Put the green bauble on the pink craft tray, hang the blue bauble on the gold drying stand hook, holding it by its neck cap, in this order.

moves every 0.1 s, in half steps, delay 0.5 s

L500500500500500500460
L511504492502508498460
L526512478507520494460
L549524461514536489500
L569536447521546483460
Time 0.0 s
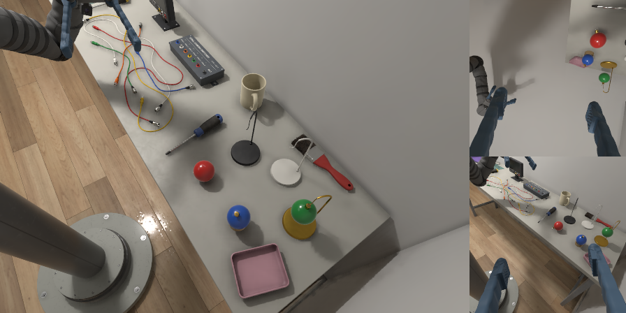C558 R432582245528553580595471486124e372618181 L433589373530543415591513539124e367630432

L584546440526550478460e604428540
L591552436531548473460e618422529
L597554435534544468460e625424511
L601554434538540466478e629430492
L607554433545534460500e633436471
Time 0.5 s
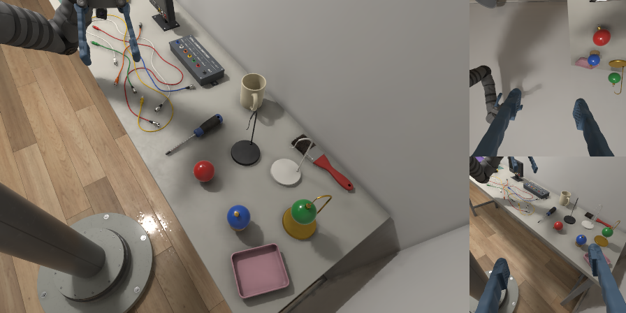C558 R432582245528553580595471486124e372618181 L439592368519547414597507525084e372626435

L612554430552530457500e637440449
L618552429562524453500e637438433
L626552429569518449500e634434417
L628548429575514446500e627430404
L632544428576514441500
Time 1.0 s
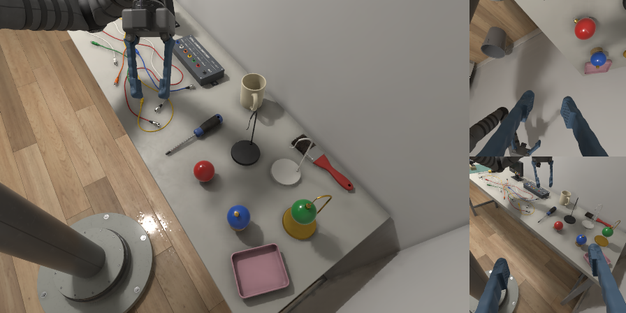C558 R432582245528554580595471486124e372618181 L460604353500566425598485487039e399609440

L631538424576518441500e609410386
L633534421576526443500e599390377
L633530421573532448500e585380368
L629528424568536453500e567386361
L622524430563538458500e549402359
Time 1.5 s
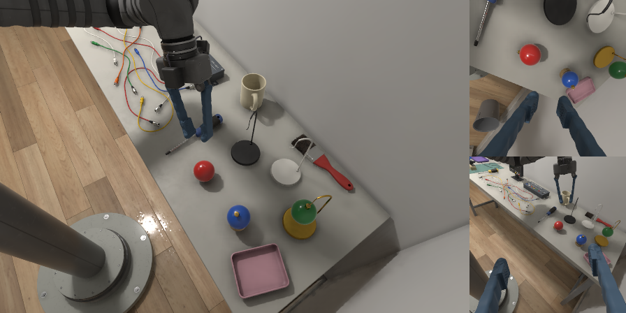C558 R432582245528554580595471486124e372618181 L484615338516590460585467459030e429595424

L611520436556536464500e531420363
L596514441549534471500e519440374
L579510449540532477500e508456388
L564508456533528483500e501468406
L550506463528522486500e498478423
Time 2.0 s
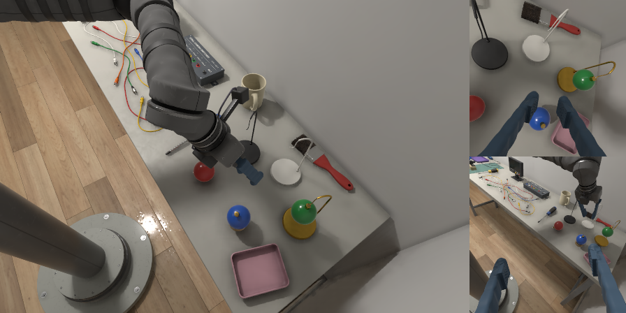C558 R432582245528554580595471486124e372618181 L517625319553585507555472421030e450572395

L533504471518516490500e496488444
L516500480509510494500
hold
L502500498
hold
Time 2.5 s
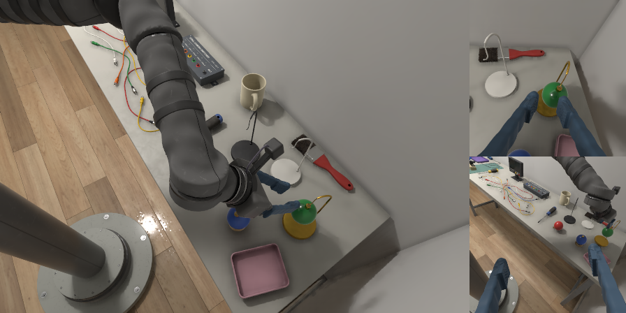C558 R432582245528554580595471486124e372618181 L536629308571568519531495405030e454558368

hold
L511506502
L521510504
L532514506500498500500
L534516507
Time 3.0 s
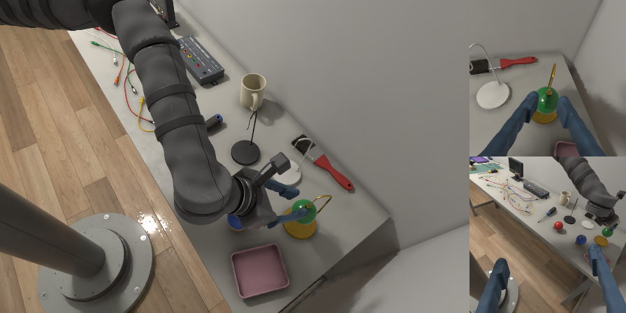C558 R432582245528553580595471486124e372618181 L539629305574564519525500403030e454556361

L532516506500498500500
L526516507
L520512506
L515510503
hold
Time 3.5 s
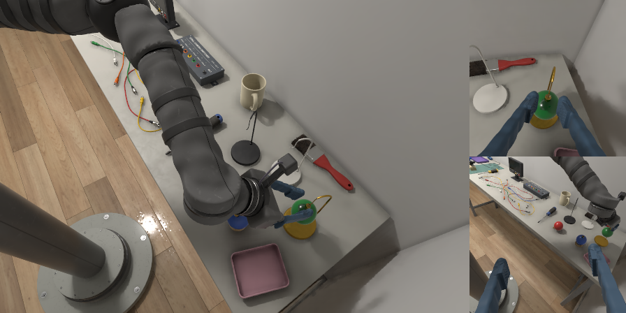C558 R432582245528553580595471486124e372618181 L543631305574564520526500403030e454559360

hold
hold
hold
L500500500500500500479
hold
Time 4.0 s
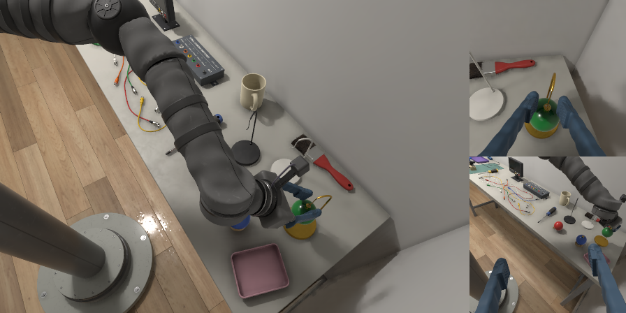C558 R432582245528553580595471486124e372618181 L548633307574564520527500404030e454563357

hold
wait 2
L500500500500500500497
hold
hold
L500498502498500509500
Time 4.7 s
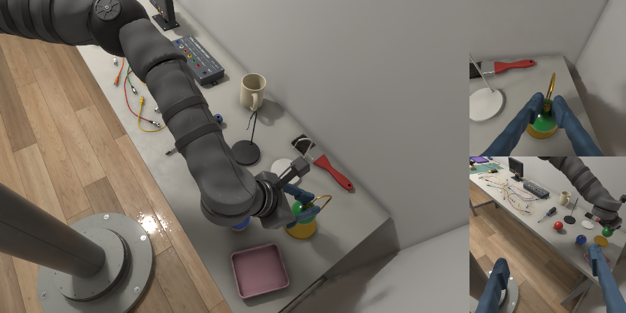C558 R432582245528553580595471486124e372618181 L549634307574564520527500404010e454564357

L500496502495500517500
L500496502495500524500
L500498500494500528500
L498500498494500530500
L496500499492500532500
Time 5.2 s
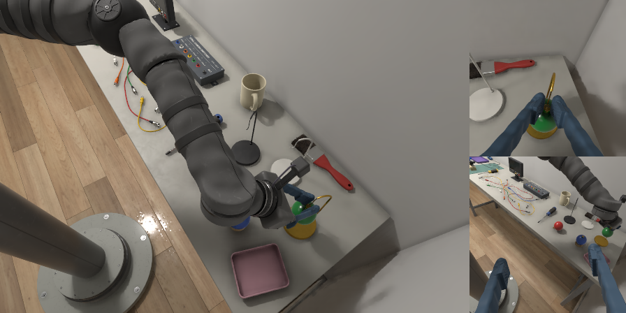C558 R432582245528553580595471486124e372618181 L549634307574565520527500404010e454564356

L493500497492500530500
L491498498493500526500
L489496498495500517500
L487492497498500511500
L485490495
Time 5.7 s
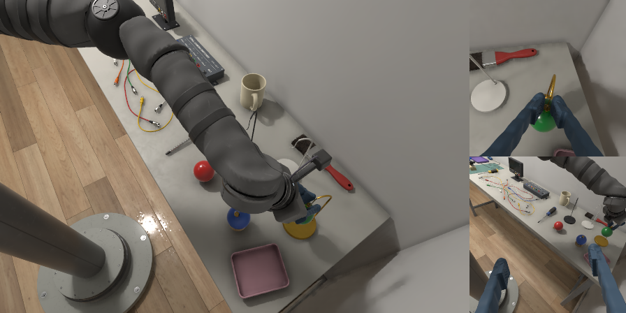C558 R432582245528553580595471486124e372618181 L548633307559579517527501404010e453563355

L483488495
L487492499
L494494499
L498500498
hold
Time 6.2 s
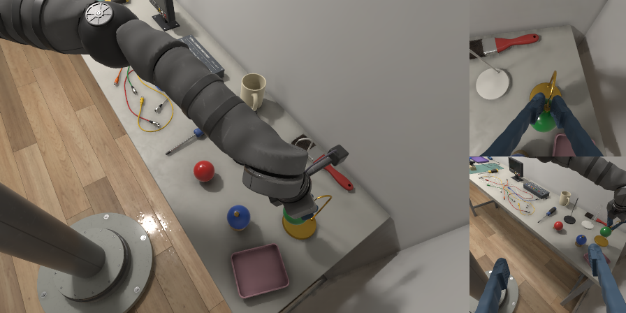C558 R432582245528553580595471486124e372618181 L546632306546588514526502404010e452563349

hold
L486496491500500498500
L471494479501502494500
L455494458501504487500
L447500440505506483500
L442510418506508478500
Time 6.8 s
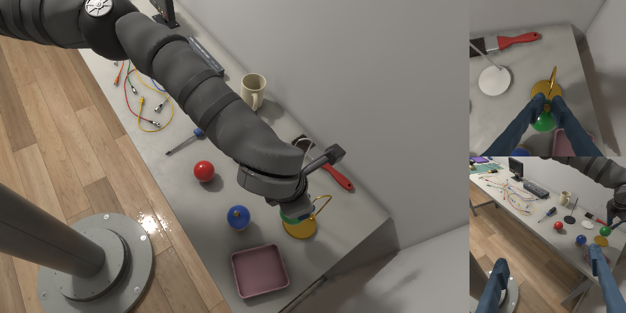C558 R432582245528553580595471486124e372618181 L544631306546588514526502404010e453561351

L443520410505510476500
L447526413503510477500
L455530421503510477500
L465532438502508481500
L473534450501506485500
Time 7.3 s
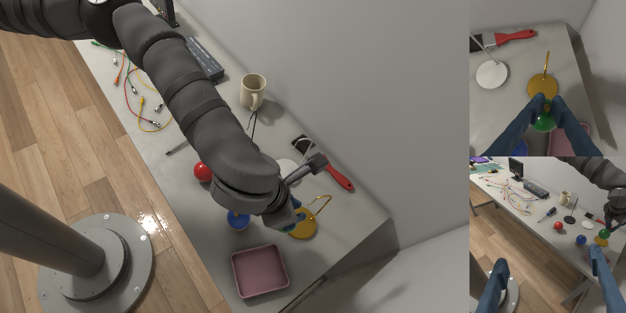C558 R432582245528553580595471486124e372618181 L537630299552584514524501403010e453558354

L483532467500504490500
L490528480501504494500
L496516491501502496500
hold
hold
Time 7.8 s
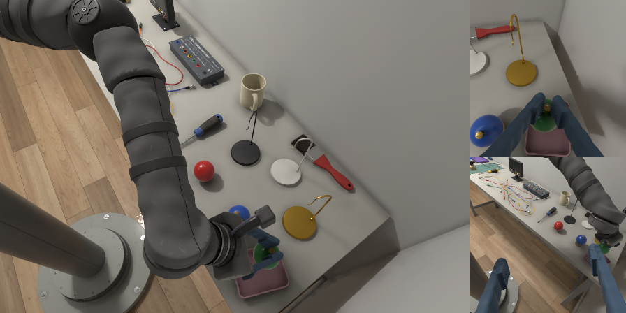C558 R432582245528553580595471486124e372618181 L526636281567573512517500402010e451559345

hold
L500512500
L500524500
L500532500
L500528500
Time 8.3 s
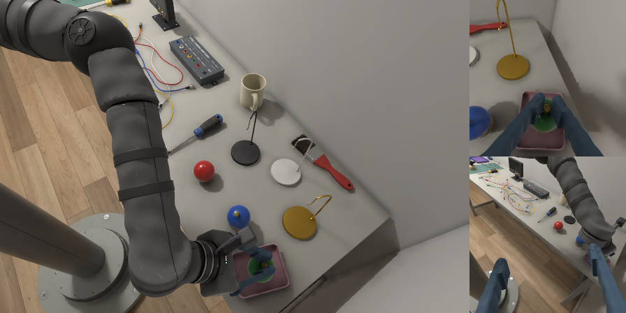C558 R432582245528553580595471486124e372618181 L523641276571569511516500401010e450563341

L500524500
L500518500
L500510500
hold
hold
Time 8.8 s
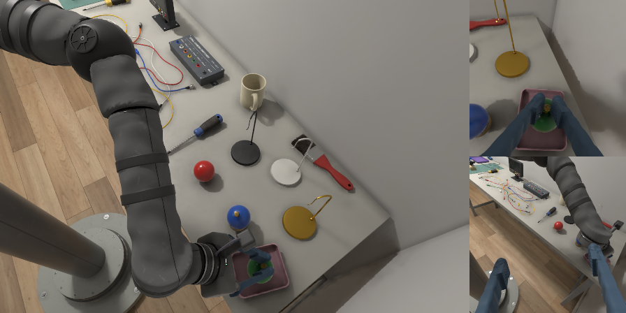C558 R432582245528553580595471486124e372618181 L523645276571569511515500401010e450565340

L500502500500500500520
hold
hold
hold
hold
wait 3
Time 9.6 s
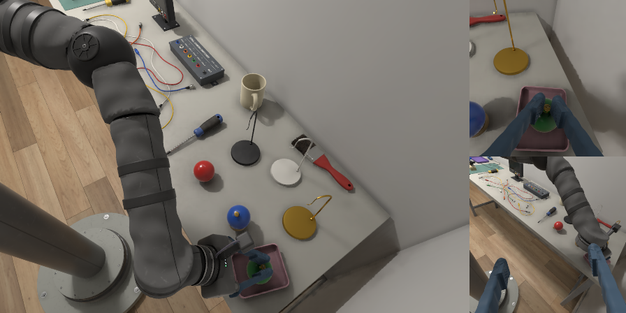C558 R432582245528553580595471486124e372618181 L523648276571569511515500401010e449568339

L498480502
L496460509500498498500
L487440525501490494500
L472436543504480489500
L458442566509470482500
L448456584512460477500
L445476591514458477500e490466482
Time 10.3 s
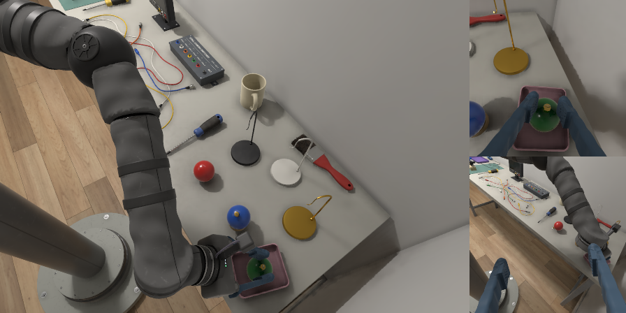C558 R432582245528553580595471486124e372618181 L523648276571569511515500401030e449567340

L448492586514460477500e491484475
L456508572512466481500
L463516557509472486500
L474520540506480491500
L483520526505488495500
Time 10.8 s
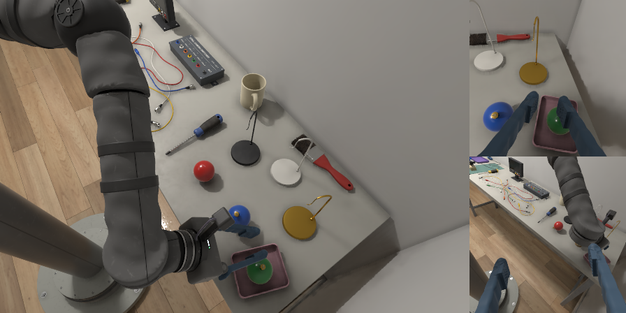C558 R432582245528553580595471486124e372618181 L516635287575561525531501405030e450554342

L491516514
hold
hold
hold
L502508502500496500500
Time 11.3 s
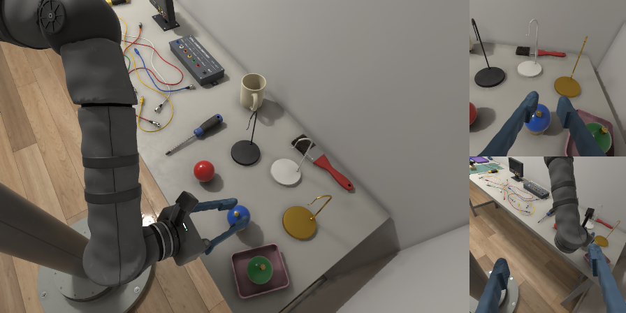C558 R432582245528553580595471486124e372618181 L507636303574548547553501415030e448553337

L507516503500494498500
L509524504500490498500
L509528506499488496500
L507528507
L505524505500496498500
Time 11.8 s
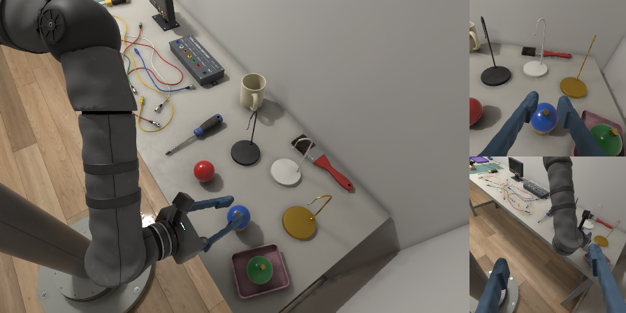C558 R432582245528553580595471486124e372618181 L506638305573547549555502416030e448554336

L505518503500498500500
L502512502
L500508500
hold
hold
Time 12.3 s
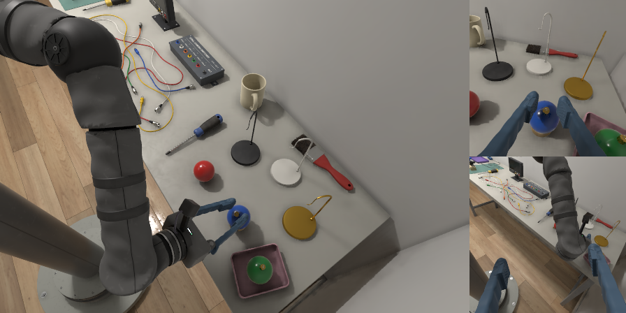C558 R432582245528553580595471486124e372618181 L508643306570546555561501421030e447560333

hold
L502500500500500500478
hold
L500500500
hold
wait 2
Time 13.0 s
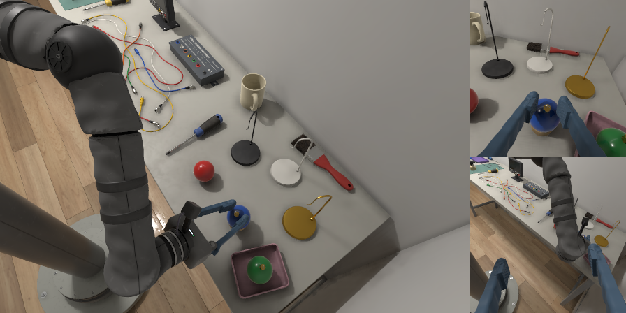C558 R432582245528553580595471486124e372618181 L508646306570546555562501421030e447563333

hold
hold
hold
hold
L504484501
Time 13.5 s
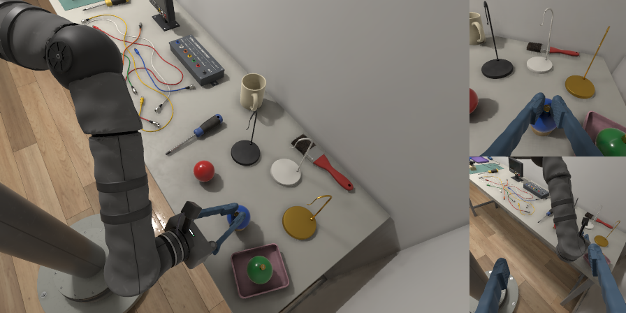C558 R432582245528553580595471486124e372618181 L508646306570546555562501421010e447563332

L508468500498502502500
L520454500492510510500
L533452499485518517500e524452575
L553452499481526526500
L567456496477534535500
L577462496476538540500
L581470498476540542500
L582480499480538541500
L578488502483534536500
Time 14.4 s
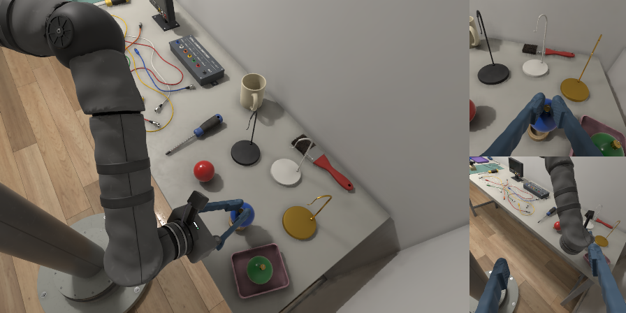C558 R432582245528553580595471486124e372618181 L512639306570551549557501418010e449556339

L570496502486528531500
L560502502489524525500
L549506502493518518500
L542508504497512513500
L533508503497506507500
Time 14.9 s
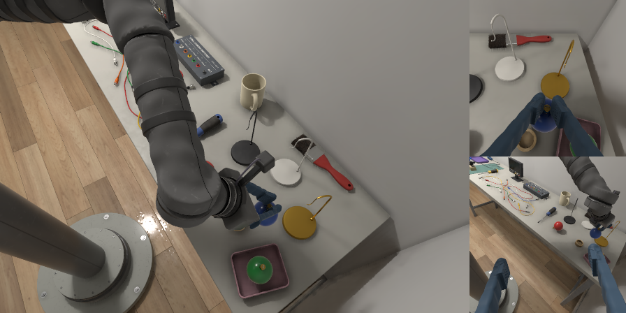C558 R432582245528553580595471486124e372618181 L528631305560577521533500406010e454552362

L527508503
L516506501
hold
hold
hold
